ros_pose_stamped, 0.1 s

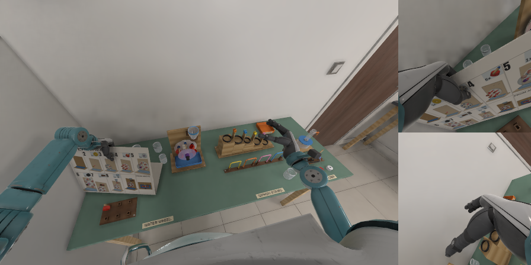R 416 -371 1180, 78 62 7, 63 -77 -9, 96, tips 15 -12 123, 21 106 124, 4 106 125. L 542 319 1004, -28 -5 -96, -96 4 27, 0, tips 11 -39 123, 21 -48 125, 3 -52 125. Base. Head -12 47. Camera 98 -19 1566, 67 -15 -73, -21 -98 0
right_pose: {position: {x: 0.4161, y: -0.3707, z: 1.1799}, orientation: {x: -0.653, y: -0.194, z: -0.679, w: 0.274}}
right_gripper: {position: 0.0960}
right_thumb: {thumb_x: 0.0150, thumb_y: -0.0120, thumb_z: 0.1231}
right_index: {index_x: 0.0212, index_y: 0.1056, index_z: 0.1243}
right_middle: {middle_x: 0.0040, middle_y: 0.1063, middle_z: 0.1253}
left_pose: {position: {x: 0.5420, y: 0.3187, z: 1.0042}, orientation: {x: 0.687, y: -0.712, z: -0.080, w: 0.117}}
left_gripper: {position: 0.0000}
left_thumb: {thumb_x: 0.0112, thumb_y: -0.0387, thumb_z: 0.1232}
left_index: {index_x: 0.0209, index_y: -0.0483, index_z: 0.1248}
left_middle: {middle_x: 0.0027, middle_y: -0.0520, middle_z: 0.1246}
base: {forward: 0.0000, left: 0.0000, turn_left: 0.000}
head: {pan: -0.216, tilt: 0.814}

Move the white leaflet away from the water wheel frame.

right_pose: {position: {x: 0.4166, y: -0.3693, z: 1.1802}, orientation: {x: -0.653, y: -0.195, z: -0.679, w: 0.273}}
left_pose: {position: {x: 0.5493, y: 0.3243, z: 0.9952}, orientation: {x: 0.691, y: -0.709, z: -0.079, w: 0.118}}
left_thumb: {thumb_x: 0.0197, thumb_y: -0.0698, thumb_z: 0.1071}
left_index: {index_x: 0.0187, index_y: -0.0284, index_z: 0.1139}
left_middle: {middle_x: 0.0053, middle_y: -0.0375, middle_z: 0.1161}
base: {forward: -0.0002, left: 0.0000, turn_left: 0.001}
